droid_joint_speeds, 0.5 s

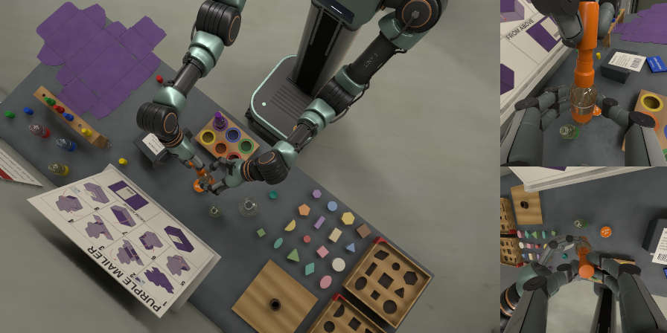R joints 69 -16 39 12 -98 106, 692 6 307, 8 34 -94, 3 -94 -34, 9, tips 0 -13 145, 12 12 146, -12 15 145. L joints 31 -7 79 34 -72 20, 694 45 225, 53 -62 -58, -85 -43 -31, 31, tips 0 23 144, 12 -25 147, -12 -24 146. Torso joints 843. Base. Camera 732 239 1303, -13 -10 -99, -62 78 0

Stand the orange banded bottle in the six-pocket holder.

[0.00, -0.01, -0.05, -0.01, 0.05, -0.01, 1.00, 0.000, 0.000, 0.000, 0.000, 0.000, 0.000, 0.000, 0.000, 0.000, 0.00, 0.00, 0.00, 0.00, 0.00, 0.00, 0.88, 0.000, 0.000, 0.000, 0.000, 0.000, 0.000, 0.000, 0.000, 0.000, 0.000, 0.000, 0.000, 0.000]
